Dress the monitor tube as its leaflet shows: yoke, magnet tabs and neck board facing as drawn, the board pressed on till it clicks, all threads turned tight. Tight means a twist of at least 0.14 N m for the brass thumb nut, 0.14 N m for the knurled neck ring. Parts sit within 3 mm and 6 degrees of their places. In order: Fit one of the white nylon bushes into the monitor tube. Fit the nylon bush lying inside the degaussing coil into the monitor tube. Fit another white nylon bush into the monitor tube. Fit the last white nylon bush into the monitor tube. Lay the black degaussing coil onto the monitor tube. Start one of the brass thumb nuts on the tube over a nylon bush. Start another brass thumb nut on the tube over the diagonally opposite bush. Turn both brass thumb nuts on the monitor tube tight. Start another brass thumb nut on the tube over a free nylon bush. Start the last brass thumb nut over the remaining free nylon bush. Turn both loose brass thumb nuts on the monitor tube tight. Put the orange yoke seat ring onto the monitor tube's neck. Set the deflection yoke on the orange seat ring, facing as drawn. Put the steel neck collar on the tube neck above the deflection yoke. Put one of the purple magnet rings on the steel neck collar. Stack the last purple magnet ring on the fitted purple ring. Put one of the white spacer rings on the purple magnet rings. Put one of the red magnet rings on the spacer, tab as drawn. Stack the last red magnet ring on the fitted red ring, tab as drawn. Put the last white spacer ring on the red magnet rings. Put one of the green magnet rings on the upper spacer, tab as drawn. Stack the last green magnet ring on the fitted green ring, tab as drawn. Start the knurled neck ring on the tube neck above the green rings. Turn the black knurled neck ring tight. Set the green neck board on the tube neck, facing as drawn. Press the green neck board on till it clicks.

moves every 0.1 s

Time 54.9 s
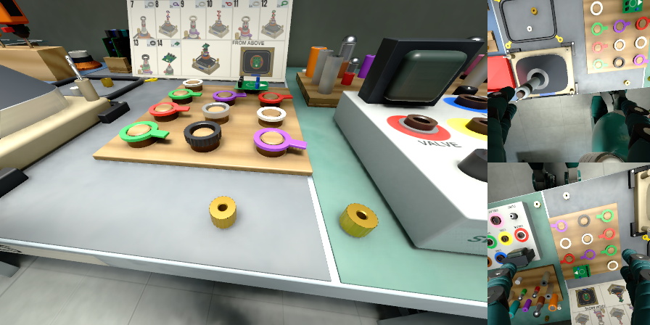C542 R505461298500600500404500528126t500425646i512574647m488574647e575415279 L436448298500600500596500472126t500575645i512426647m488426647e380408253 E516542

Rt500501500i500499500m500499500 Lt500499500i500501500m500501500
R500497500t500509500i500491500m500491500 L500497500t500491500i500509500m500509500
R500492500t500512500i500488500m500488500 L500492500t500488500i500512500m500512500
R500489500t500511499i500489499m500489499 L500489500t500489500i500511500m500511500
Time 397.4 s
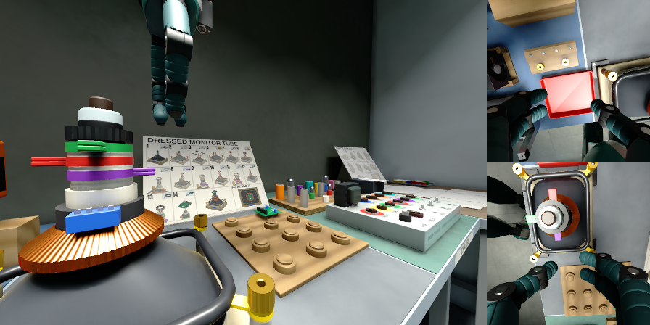C502 R482488299500600500447500585025t500478645i512520646m488521646e556430302 L410492278500600500596500528053t500536645i512466646m488465647e365449221 E493502

R527521551500470500500t500507498i500494499m500494499e527526513
R526523550500470500500t500510497i500492498m500492498e522525511
R525524551500470499500t500500501i500499500m500499500
R524524551501470499500t500503499i500497499m500497499
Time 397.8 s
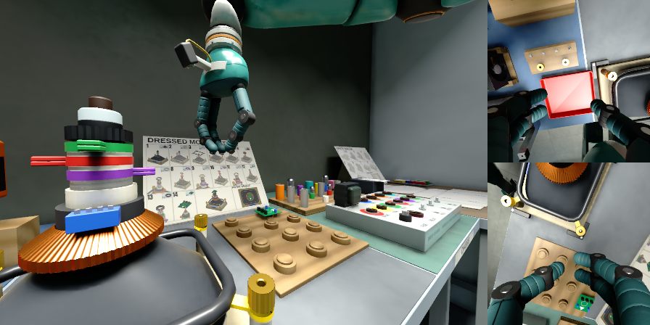C502 R493498321500600499415501553011t500486643i512514645m488514645e566441307 L410492278500600500596500528053t500536645i512466646m488465647e365449221 E493502

R523525551501470500500t500495503i500504502m500503502
R521526551500470500500
R520527551500470500500m500503501e500520506
R519527551501469500500t500499500
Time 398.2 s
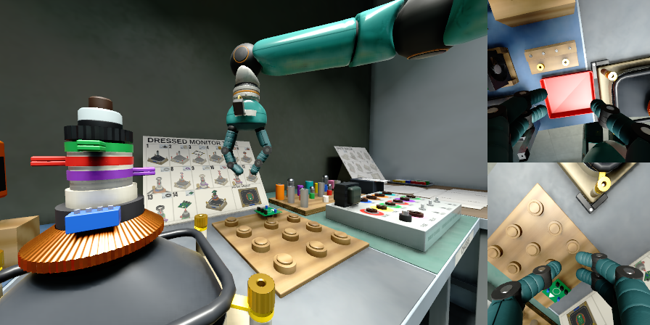C502 R503509344500600499401501511018t500482646i512517647m488517647e569451310 L410492278500600500596500528053t500536645i512466646m488465647e365449221 E493502

R519527551501469500500
R517528551501470501500
R514529550501471501500
R510527545501475500500
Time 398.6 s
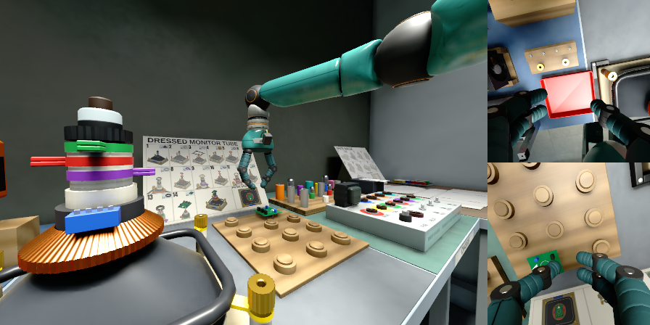C502 R511522366500600499406500467019t500482645i512517647m488517646e563462313 L410492278500600500596500528053t500536645i512466646m488465647e365449221 E493502

R505523538501480500500
R500518528501488500500
R496513519501495500500
R495507510
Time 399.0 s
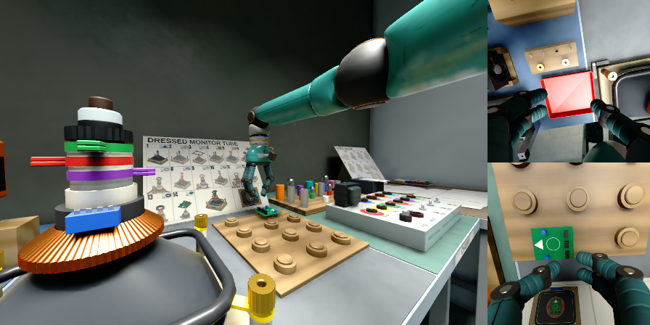C502 R513530379500600499414500449019t500482645i512517647m488518646e546470313 L410492278500600500596500528053t500536645i512466646m488465647e365449221 E493502

hold
hold
hold
R502505497
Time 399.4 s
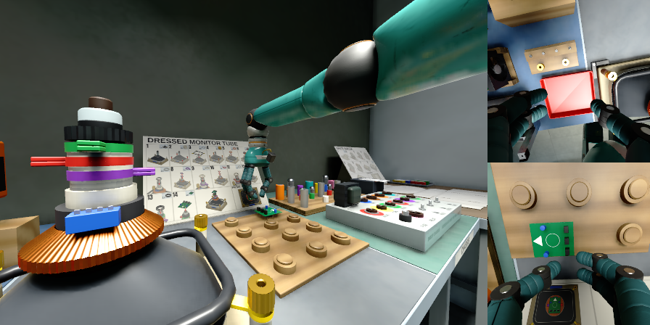C502 R512531380500600500414500449019t500482645i512517647m488518646e543471312 L410492278500600500596500528053t500536645i512466646m488465647e365449221 E493502

R504511494
R506517494
R504519495
R502517497e506505501
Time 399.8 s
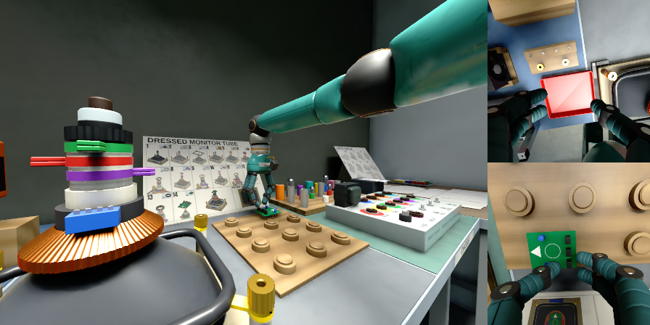C502 R514537377500600500414500449019t500482645i512517647m488518646e552473313 L410492278500600500596500528053t500536645i512466646m488465647e365449221 E493502

R500511499
R500505500
hold
hold
Rt500505500i500494500m500496500
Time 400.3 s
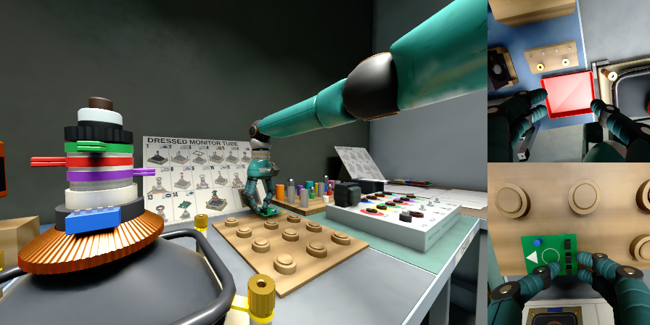C502 R514540377500600500414500449019t500482645i512517647m488518646e552474313 L410492278500600500596500528053t500536645i512466646m488465647e365449221 E493502

hold
Rt500505500i500494500m500496500
Rt500505500i500494500m500495500
Rt500505500i500494500
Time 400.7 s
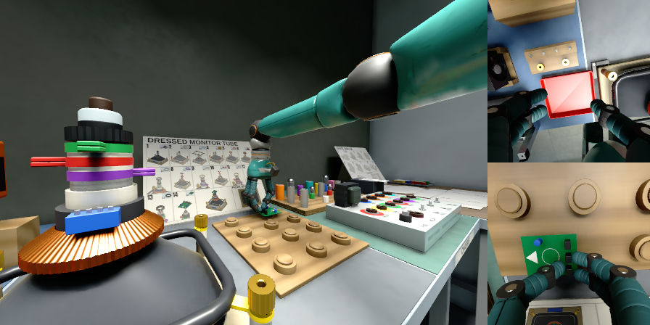C502 R514540377500600500414500449007t500488645i512511647m488513646e552474313 L410492278500600500596500528053t500536645i512466646m488465647e365449221 E493502

Rt500505500i500494499m500495500
Rt500500499i500498499m500498500
Rt500503498i500497498m500498499
R500501500t500507497i500494498m500496498
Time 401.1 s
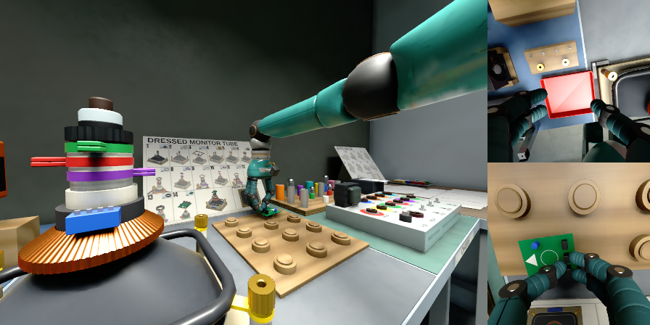C502 R514540377500600500414500449004t500488645i512508647m488511647e552474313 L410492278500600500596500528053t500536645i512466646m488465647e365449221 E493502

Rt500509497i500494498m500495498
hold
Ri500493497m500495498
hold
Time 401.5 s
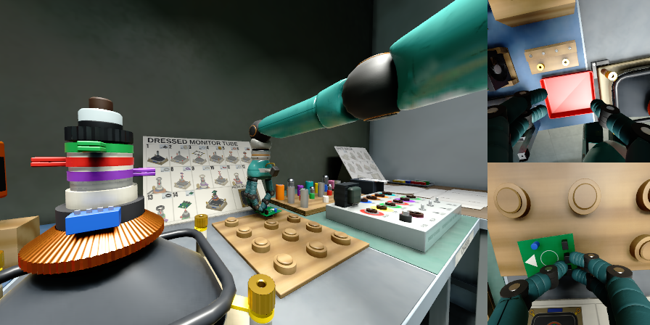C502 R514540377500600500414500449002t500490645i512508647m488511647e552474313 L410492278500600500596500528053t500536645i512466646m488465647e365449221 E493502

hold
R500491500
R499481498500502500500
R494472487500510500500
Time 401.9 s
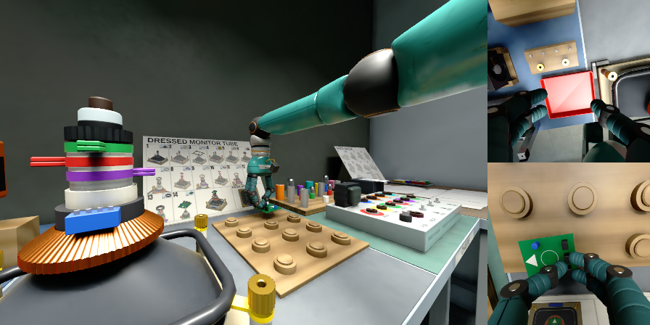C502 R514537377500600500413500450002t500490645i512508647m488510646e553472313 L410492278500600500596500528053t500536645i512466646m488465647e365449221 E493502

R489468475500518500500
R484464464500523500500e523472499
R481463457500526500500e521470496
R479464453499528500500
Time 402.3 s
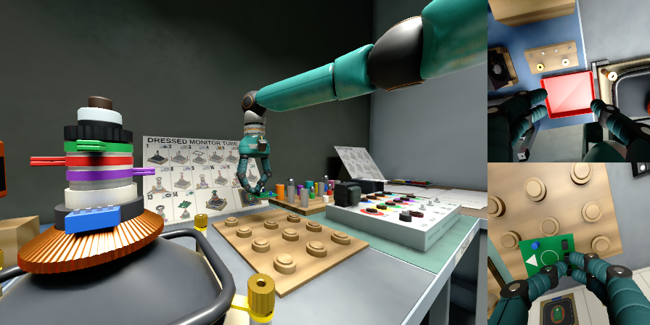C502 R507522362500600501402500480002t500490645i512508647m488510646e563461313 L410492278500600500596500528053t500536645i512466646m488465647e365449221 E493502

R478464453499528500500
R478465453499528500500 L500501500
R479466453499528500500e499472493
R479467452499528500500e495473493
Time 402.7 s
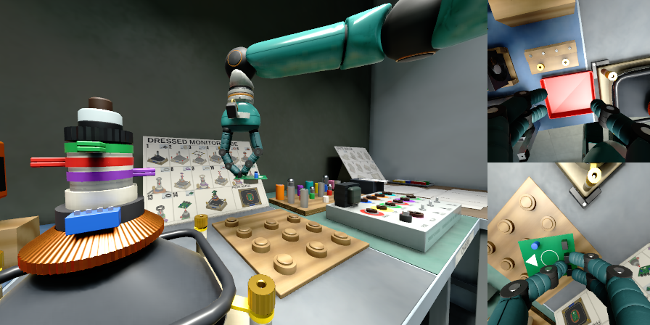C502 R498506342500600500402500522002t500490645i512508647m488510646e565449310 L410493278500600499596500528053t500536645i512466646m488465647e365449221 E493502

R478466452500529500500e492474492
R478467452500529500500e489474491
R478468452499528500500e486474490
R478468452499528500500e484472488
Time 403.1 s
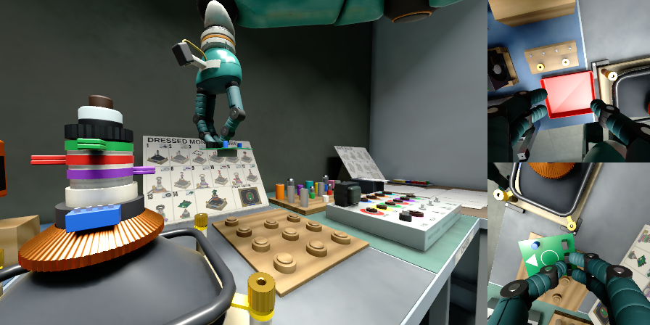C502 R488492321500600501420500560002t500490645i512508647m488510646e561438306 L410492278500600500596500528053t500536645i512466646m488465647e365449221 E493502

R478469452499527500500
R480473455499524500500
R482478461500520500500
R487486471500512500500
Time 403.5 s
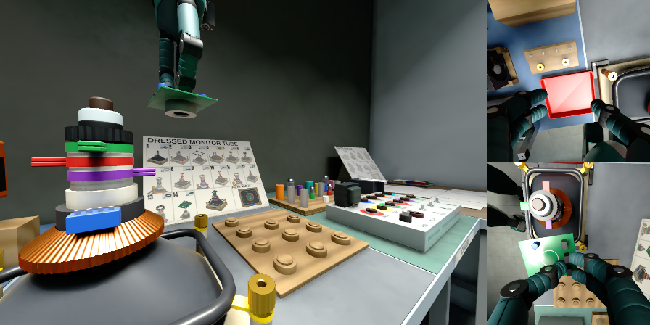C502 R479480302501600500446500584002t500490645i512508647m488510646e553427300 L410493278500600499596500528053t500536645i512466646m488465647e365449221 E493502

R491494481
R496498491
hold
R500500500
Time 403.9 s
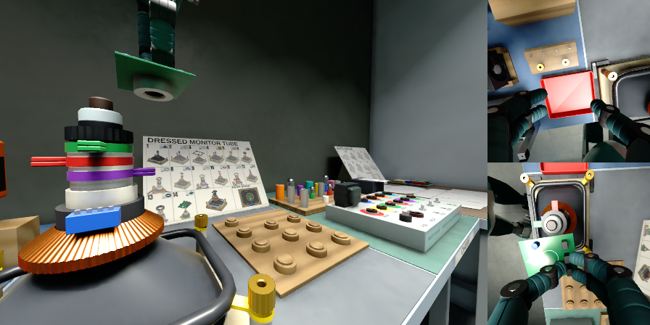C502 R477478296501600500450500586002t500490645i512508647m488510646e551425299 L410493278500600500596500528053t500536645i512466646m488465647e365449221 E493502

hold
R499500500
R493501497500503500500
R486501493500506500500
R482501490500507500500e482494493
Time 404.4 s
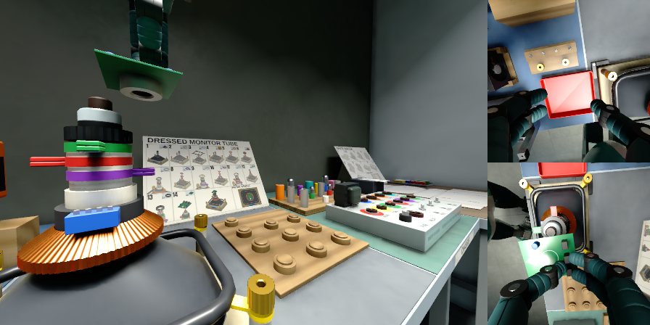C502 R474478295501600500453500588002t500490645i512508647m488510646e548425298 L410493278500600500596500528053t500536645i512466646m488465647e365449221 E493502

R481502490500506500500
R487505493
R495509497
R499510500
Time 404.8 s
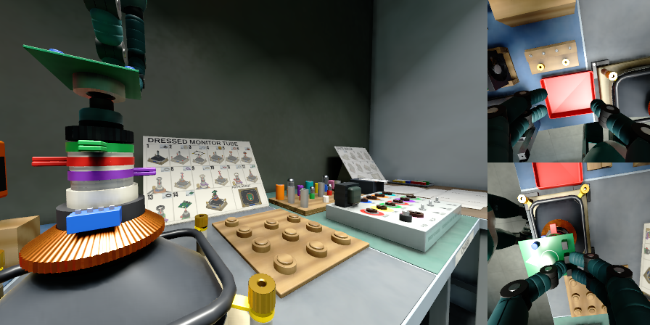C502 R468481292501600500458500591002t500490645i512508647m488510646e542424297 L410492278500600500596500528053t500536645i512466646m488465647e365449221 E493502

R500509500t500506497i500495498m500496498
Rt500502499i500498499m500499499
Rt500499500i500501500m500501500
R500500500t500498500i500502500m500502500
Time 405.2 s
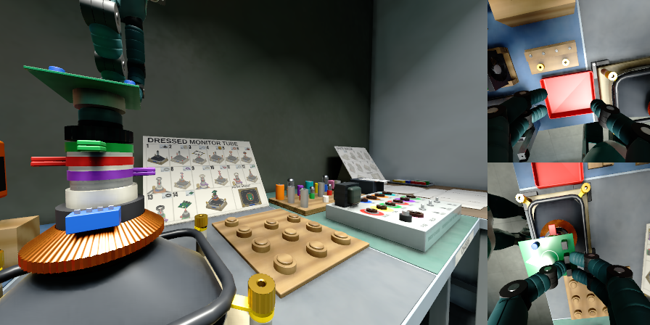C502 R468483292501600500458500591004t500489646i512509647m488511646e542425298 L410492278500600500596500528053t500536645i512466646m488465647e365449221 E493502

Rt500497500i500503500m500503500
Rt500496500i500504500m500504500
Ri500506500m500503500
Ri500504500m500501500
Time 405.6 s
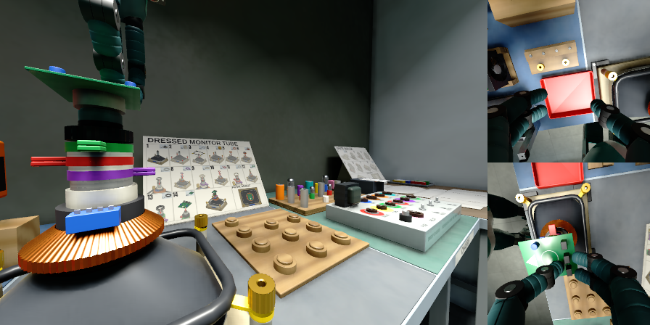C502 R468483292501600500458500591012t500485646i512513647m488515646e542425298 L410492278500600500596500528053t500536645i512466646m488465647e365449221 E493502

Rt500499500
hold
hold
R500493498t500505500i500494499m500496500
R501488495
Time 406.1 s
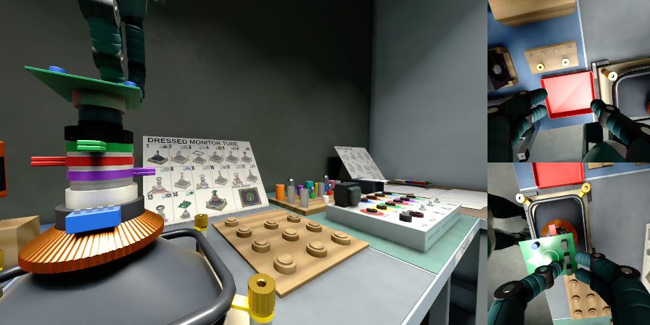C502 R468482291500600500458500591012t500485646i512514647m488514646e542425297 L410492278500600500596500528053t500536645i512466646m488465647e365449221 E493502

R503491487t500505500i500494500m500495500
R504499481t500505500i500495500m500495500
R503507485t500505500i500495500m500495500
R501511493t500505500i500495500m500495500
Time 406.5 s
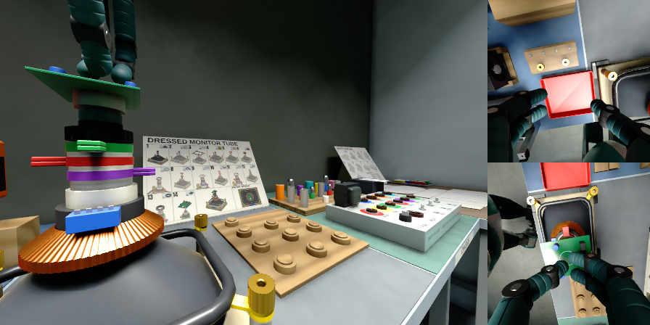C502 R469481285500600500458500591000t500492646i512507647m488508647e543423296 L410492278500600500596500528053t500536645i512466646m488465647e365449221 E493502

R500508499t500501500i500499500m500499500
R500503500t500504498i500497499m500497499
Rt500508497i500494498m500495498
Rt500508497i500494498m500494498
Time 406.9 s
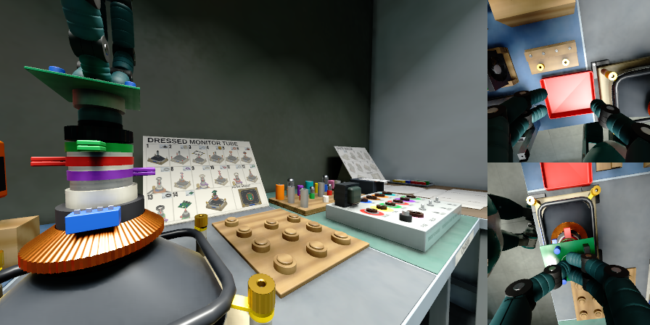C502 R469483285500600500458500591000t500496645i512504646m488505646e543424297 L410492278500600500596500528053t500536645i512466646m488465647e365449221 E493502

Rt500503499i500497499m500498499
R500502500t500501499i500498499m500499500
R500504500e500498499
R500505500t500502499
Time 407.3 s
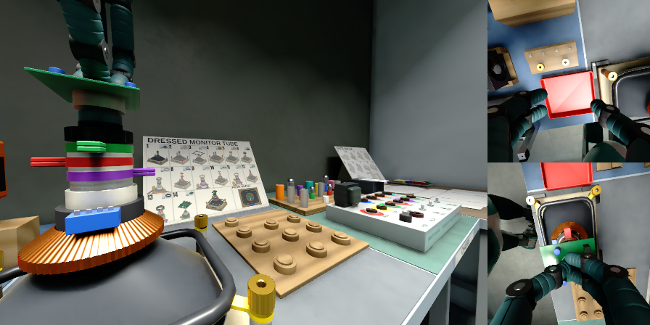C502 R469484285500600500458500591000t500495645i512504646m488505646e543424297 L410493278500600500596500528053t500536645i512466646m488465647e365449221 E493502

R500506500t500504499i500497499m500497499
R500508500t500507497i500494498m500495498
R500510500
R500512501
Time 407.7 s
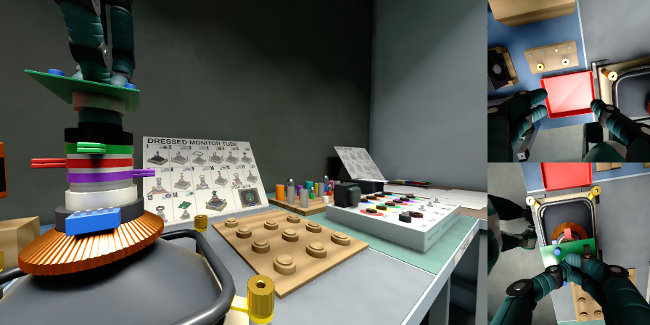C502 R469484285500600500458500591000t500496644i512504646m488504646e543424297 L410493278500600500596500528053t500536645i512466646m488465647e364449221 E493502

R500514501
R500516501
R499500501500500500500
hold
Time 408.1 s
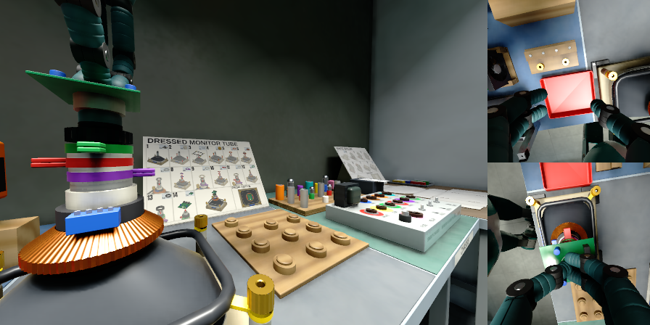C502 R469484285500600500458500591000t500496645i512503646m488504646e543424297 L410493278500600499596500528053t500536645i512466646m488465647e365449221 E493502

R499501500500500500500
Rt500505498i500496498
Rm500497499
hold
R501500500
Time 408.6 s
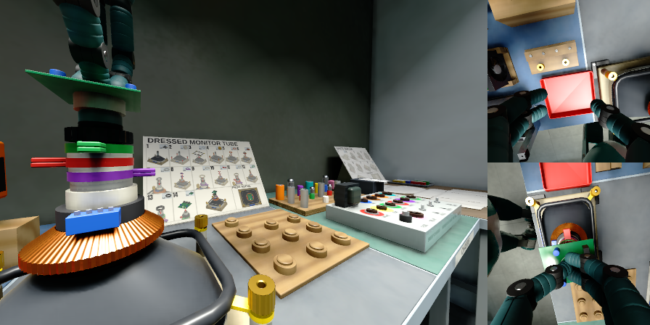C502 R469484285500600500458500591000t500496645i512504646m488504646e543424297 L410493278500600500596500528053t500536645i512466646m488465647e365449221 E493502

R501495500500500499500
R501488500
R502479501t500501499i500499499m500500499
R506474504t500499500i500500499
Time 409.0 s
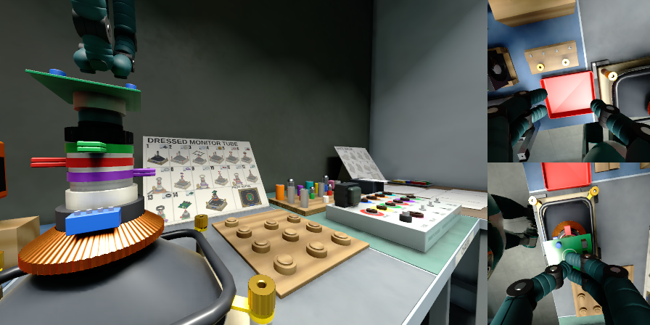C502 R470478285500600500458500591000t500496645i512504646m488505646e543422296 L410493278500600500596500528053t500536645i512466646m488465647e365449221 E493502

R520476511t500488500i500510500m500510500
R535482518t500479501i500520501m500519501e536496502
R544487523t500473501i500526501m500526501e544499503
R547490524t500478500i500523500m500523500e545502502
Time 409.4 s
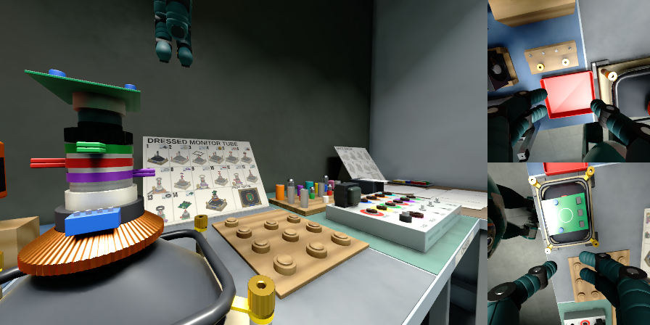C502 R485470293500600500458500591035t500473646i512525647m488525647e557421296 L410493278500600500596500528053t500536645i512466646m488465647e365449221 E493502

R544492523m500514500
R540493521m500507500
R530494516i500503500
R521496511t500499500
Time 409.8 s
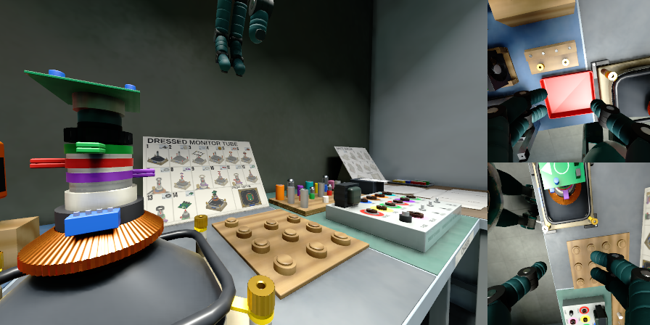C502 R501467301500600500458500591054t500464645i512535646m488535647e573423296 L410493278500600500596500528053t500536645i512466646m488465647e365449221 E493502

R511498506
hold
hold
hold
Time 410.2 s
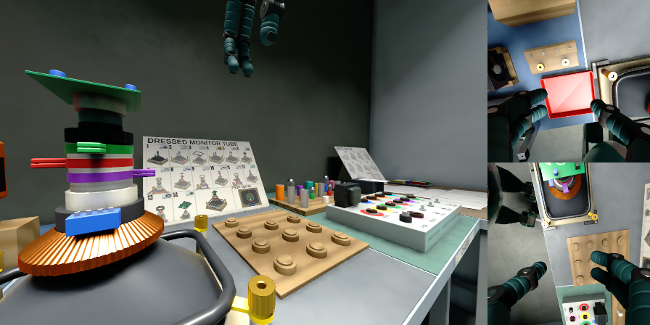C502 R503467302500600500458500591054t500464645i512535647m488535647e575424296 L410493278500600500596500528053t500536645i512466646m488465647e365449221 E493502

hold
hold
hold
hold
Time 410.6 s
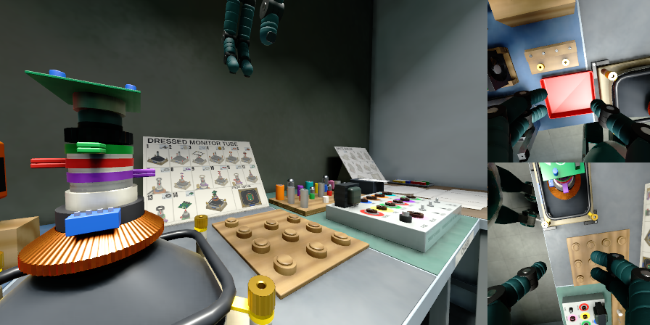C502 R503467302500600500458500591054t500464645i512535647m488535647e575424296 L410493278500600500596500528053t500536645i512466646m488465647e365449221 E493502

hold
hold
hold
hold
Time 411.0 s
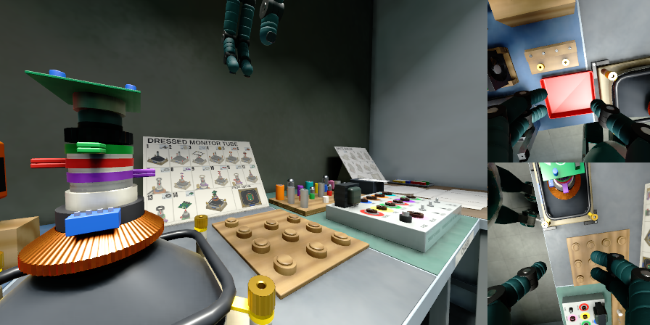C502 R503467302500600500458500591054t500464645i512535647m488535647e575424296 L410493278500600500596500528053t500536645i512466646m488465647e365449221 E493502

done
